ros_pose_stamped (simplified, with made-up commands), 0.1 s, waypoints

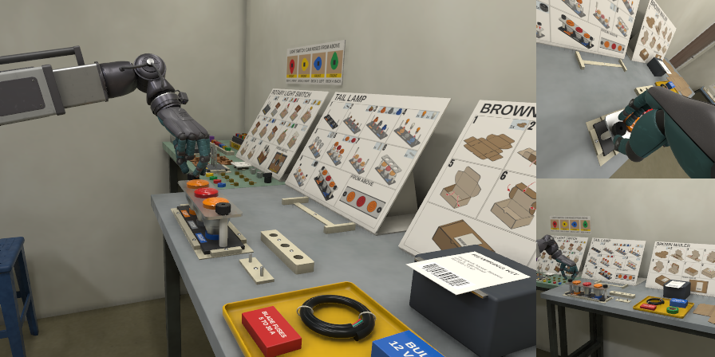R 641 143 95, 0 0 -100, 79 -61 0, 25, tips 15 27 122, 25 67 123, 6 67 122, -8 29 66, -17 31 57. Base. Camera 727 -732 282, 9 97 -23, 100 -9 3
pose: {position: {x: 0.6408, y: 0.1429, z: 0.0953}, orientation: {x: -0.899, y: -0.439, z: 0.002, w: 0.001}}
gripper: {position: 0.0251}
thumb: {thumb_x: 0.0147, thumb_y: 0.0270, thumb_z: 0.1216}
index: {index_x: 0.0245, index_y: 0.0670, index_z: 0.1228}
middle: {middle_x: 0.0058, middle_y: 0.0671, middle_z: 0.1223}
ring: {ring_x: -0.0081, ring_y: 0.0287, ring_z: 0.0656}
little: {little_x: -0.0170, little_y: 0.0306, little_z: 0.0567}
base: {forward: 0.0000, left: 0.0000, turn_left: 0.000}

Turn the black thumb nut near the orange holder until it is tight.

pose: {position: {x: 0.6406, y: 0.1425, z: 0.0955}, orientation: {x: -0.709, y: -0.705, z: -0.001, w: 0.001}}
gripper: {position: 0.0281}
thumb: {thumb_x: 0.0148, thumb_y: 0.0262, thumb_z: 0.1216}
index: {index_x: 0.0243, index_y: 0.0697, index_z: 0.1228}
middle: {middle_x: 0.0058, middle_y: 0.0688, middle_z: 0.1223}
ring: {ring_x: -0.0081, ring_y: 0.0298, ring_z: 0.0706}
little: {little_x: -0.0181, little_y: 0.0314, little_z: 0.0681}
base: {forward: -0.0002, left: 0.0006, turn_left: 0.000}
